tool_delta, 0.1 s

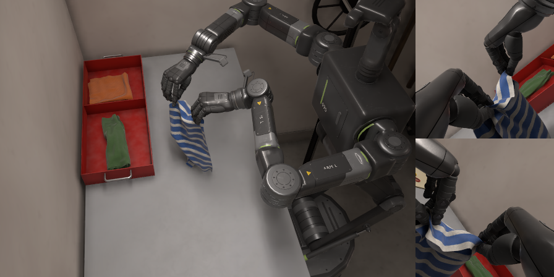R -109 969 920, -28 88 -40, -57 -48 -67, 0, tips 14 43 124, 23 54 127, 5 42 123, -12 47 122, -28 49 109. L -32 969 857, -51 86 0, 86 51 1, 0, tips 15 -38 125, 22 -50 126, 5 -48 126, -12 -47 122, -28 -49 109. Base. Camera 1234, 0 79 62, 100 0 0

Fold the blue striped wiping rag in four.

R494516479494496506501t506539476i495471486m500493496r500500500l500500500 L498477485504504505501t506458475i496525487m500512493r500500500l500500500 B500500500
